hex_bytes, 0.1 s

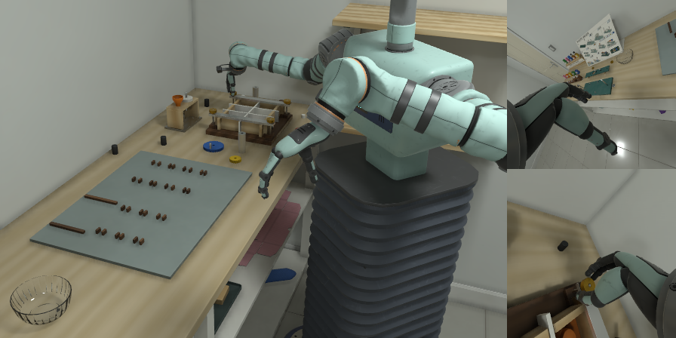R -70 738 1980, 0 100 0, -21 0 98, 31, tips 14 18 104, 20 61 105, 5 64 105. L 70 466 806, 0 100 0, 91 0 42, 81, tips 13 10 103, 18 -89 104, 3 -90 105. Base. Camera 828, 1 48 88, 100 -2 0

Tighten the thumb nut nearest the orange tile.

800800800800800800A088008008008097F880F8007F2801800800800800800800000800800800800800800800800800800800800
